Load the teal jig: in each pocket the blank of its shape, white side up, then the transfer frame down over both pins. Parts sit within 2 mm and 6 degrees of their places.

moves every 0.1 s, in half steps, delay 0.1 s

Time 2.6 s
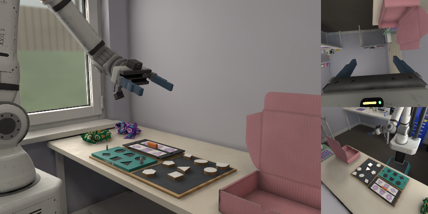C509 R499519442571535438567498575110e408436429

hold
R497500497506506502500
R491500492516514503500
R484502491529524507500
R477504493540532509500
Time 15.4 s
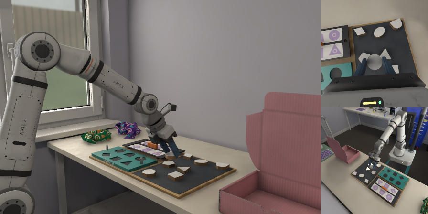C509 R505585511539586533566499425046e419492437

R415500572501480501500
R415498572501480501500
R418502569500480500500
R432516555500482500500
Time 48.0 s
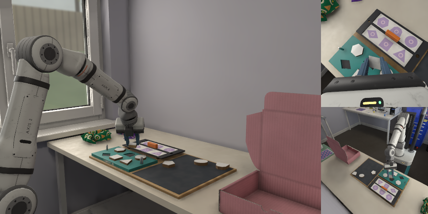C509 R464585544501585552600499499032e416493445

R384502507500480503500
R401514506500482500500
R424526507500486500500
R458530505
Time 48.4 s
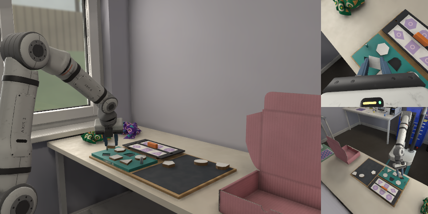C509 R442589546494586551599499512032e411492442

R486524501
R499512499
hold
hold
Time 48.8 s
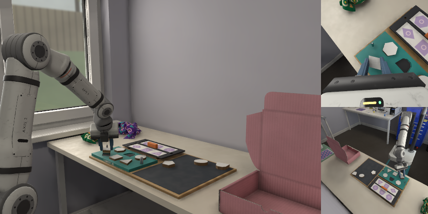C509 R441592546494586551599500512032e411492444

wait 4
R500506500
R499514499
R497518500
R497514500
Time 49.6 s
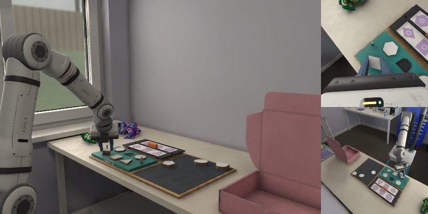C509 R441593546494586551599500512032e411492445

R500512500
R500510500
hold
hold
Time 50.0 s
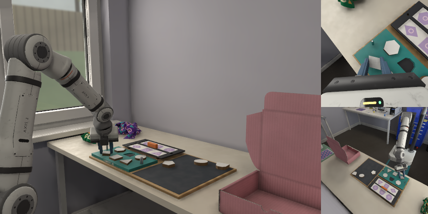C509 R441596546494586551599500512032e412493446

hold
R500500500500500500510
R500500500500500500509
hold
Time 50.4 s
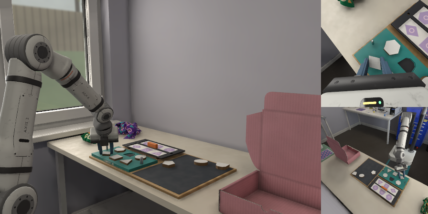C509 R441596546494586551599500512042e412493446

hold
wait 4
R500484500
R506466500500502500500
R527452494501514499500
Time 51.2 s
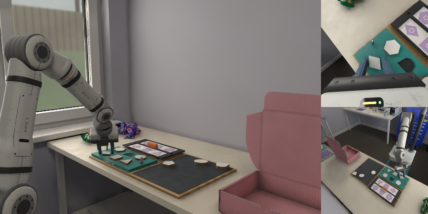C509 R441594546494586551599500512041e411492444

R554452487500528500510
R585466477500544500500
R606486471500554500500
R616498469501560499500
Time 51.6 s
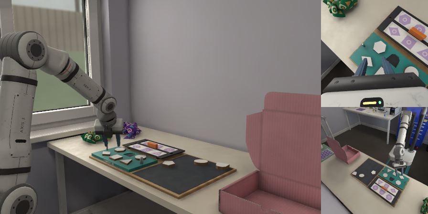C509 R454586542506586551599500489051e411491440

R617500468501562499500
R617500465501562499500
R617500465500562497500
R617500465499562499500
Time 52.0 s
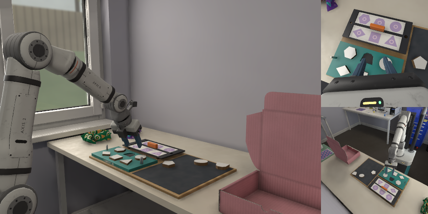C509 R478586535527585545586500449051e415492442

R615500463499562499500
R617500462501562499500
R615500461500562497500
R615500461500562497500
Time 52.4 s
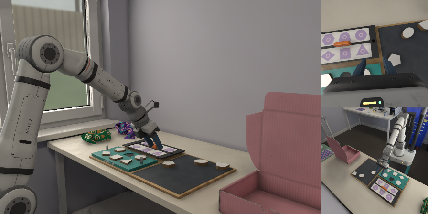C509 R504586527545585527551500414051e423495447

R614500462500562497500
R612500461500562497500
R611500459499562499500
R611500459499562499500
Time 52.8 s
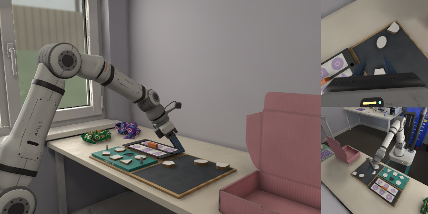C509 R527585519552585505510500401051e435501455

R610500461500562497500
R610500461500562497500
R604502461501560499500
R589512466500550500500
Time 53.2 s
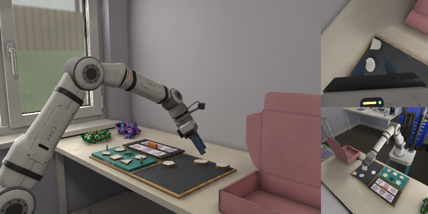C509 R549586511550585482467500406051e451513463

R567522476499538499500
R536526487499520499500
R512522495
hold
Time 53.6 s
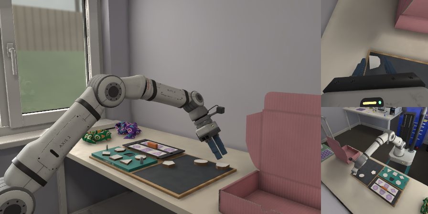C509 R558590507546585473451499413051e459522467

hold
hold
hold
hold
R500516500
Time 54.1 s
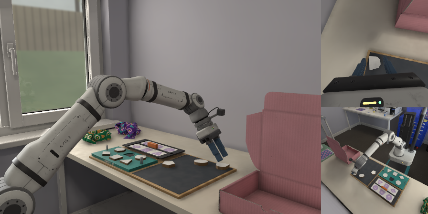C509 R558591507546585474451499413051e459522467

R500528500500502500500
R500534500
R500526500
R500516500
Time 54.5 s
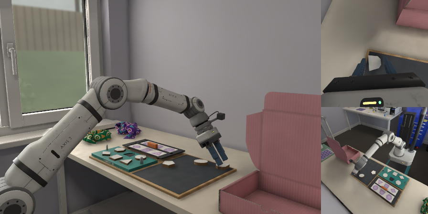C509 R559597507546585473450499413051e460523467

hold
hold
R499498499500500500482
hold
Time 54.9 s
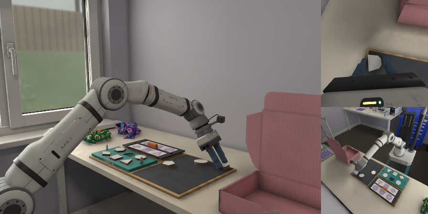C509 R559598507546585473450499413051e461523468

hold
R500500500
hold
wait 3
R500484500
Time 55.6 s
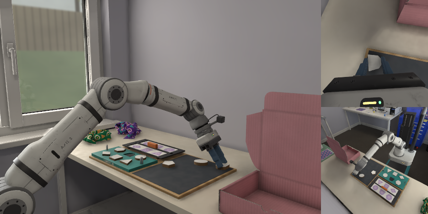C509 R558597507546585473450499413038e461523467

R497466503501496499500
R482452511501482499500
R463454518500464500500
R444470527499448501500
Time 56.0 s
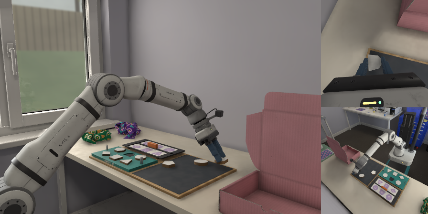C509 R555590509549584479462500408038e455517465

R434488532499438501500
R428500535500432503500
R427500537501430501500
R424500537501430501500
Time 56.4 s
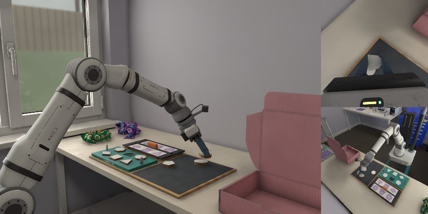C509 R541588516553585503507499400038e443506457

R424500537499432501500
R424500534499432501500
R424502534500430503500
R423500533501430501500
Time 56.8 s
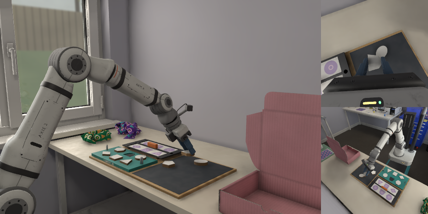C509 R525588524545585528553499415038e435500451

R421500534501430501500
R420500533499430501500
R420500533499430501500
R418502532500430503500
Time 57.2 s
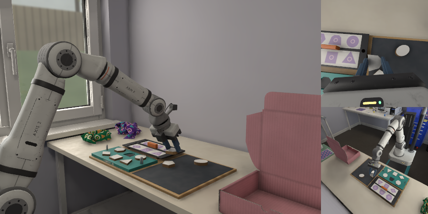C509 R509588530527585545587499450038e431497448

R417500530500430503500
R417500530499430501500
R415500529499430501500
R418500526500430503500
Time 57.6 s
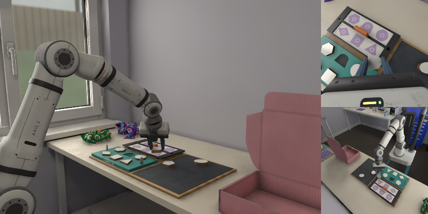C509 R492588537502585552600499497038e430497449

R419500525501430501500
R419500525501430501500
R418502523499430501500
R422502522499432501500
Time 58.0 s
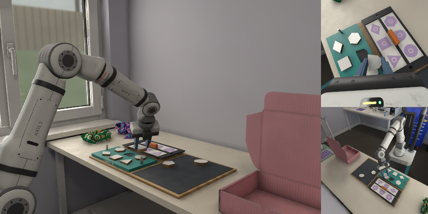C509 R475588542476585547589500545038e431499453

R430506518500440500500
R458512511501462501500
R483516504
R497512500
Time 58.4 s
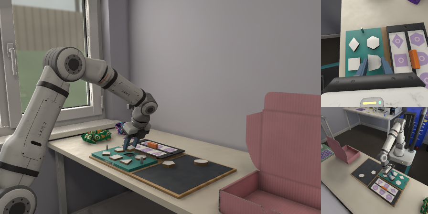C509 R465591544463585538572500569038e432501458

hold
hold
R501500499499500499500
hold
hold
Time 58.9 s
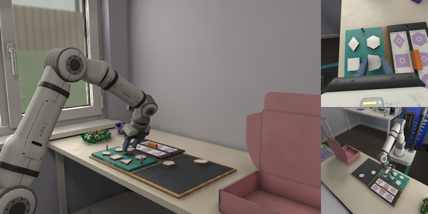C509 R465592544464585538572500569038e432501458

hold
R500506500
R501512501500502500500
R501516501
R500514500
